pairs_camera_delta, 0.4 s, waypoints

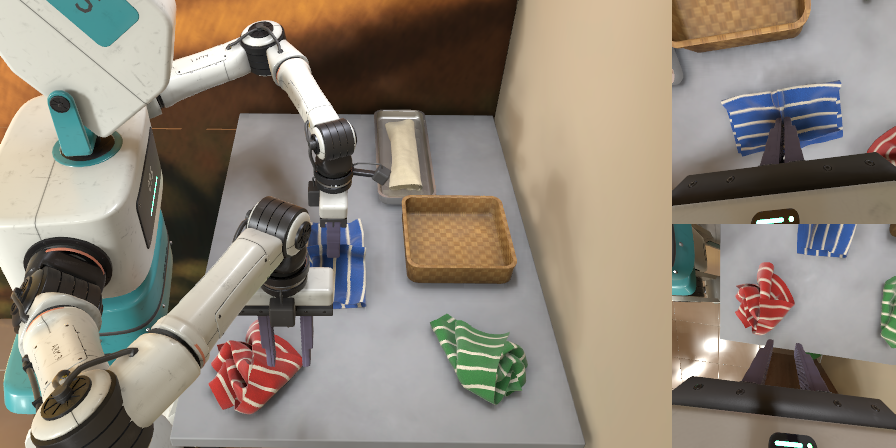R -69 192 957, 0 73 68, 100 0 0, 39. L -5 48 1260, 0 72 69, 0 69 -72, 3. Base. Camera 938, 0 -73 -68

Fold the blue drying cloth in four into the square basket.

R: position x=+0 y=+0 z=+0 | L: position x=+1 y=-12 z=-11 grip=-1 | base forward=+0 left=+0 turn_left=+0.0
